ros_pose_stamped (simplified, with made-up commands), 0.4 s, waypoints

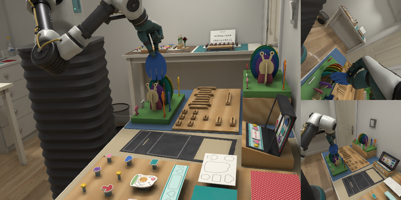R 440 -248 222, 26 4 -97, 13 99 7, 0, tips 15 41 124, 24 53 125, 5 53 125, -10 43 56, -22 42 51. Base. Camera 605 -1265 383, -18 93 -31, 98 16 -9
pose: {position: {x: 0.4401, y: -0.2482, z: 0.2221}, orientation: {x: 0.068, y: 0.989, z: 0.028, w: 0.127}}
gripper: {position: 0.0000}
thumb: {thumb_x: 0.0150, thumb_y: 0.0406, thumb_z: 0.1237}
index: {index_x: 0.0237, index_y: 0.0527, index_z: 0.1254}
middle: {middle_x: 0.0054, middle_y: 0.0532, middle_z: 0.1248}
ring: {ring_x: -0.0105, ring_y: 0.0429, ring_z: 0.0557}
little: {little_x: -0.0220, little_y: 0.0417, little_z: 0.0509}
base: {forward: 0.0000, left: 0.0000, turn_left: 0.000}

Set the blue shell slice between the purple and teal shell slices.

pose: {position: {x: 0.4428, y: -0.2468, z: 0.1903}, orientation: {x: 0.077, y: 0.989, z: 0.031, w: 0.125}}
thumb: {thumb_x: 0.0180, thumb_y: 0.0566, thumb_z: 0.1177}
index: {index_x: 0.0207, index_y: 0.0427, index_z: 0.1214}
middle: {middle_x: 0.0056, middle_y: 0.0465, middle_z: 0.1211}
ring: {ring_x: -0.0106, ring_y: 0.0425, ring_z: 0.0558}
little: {little_x: -0.0216, little_y: 0.0416, little_z: 0.0508}
base: {forward: 0.0000, left: 0.0001, turn_left: 0.000}
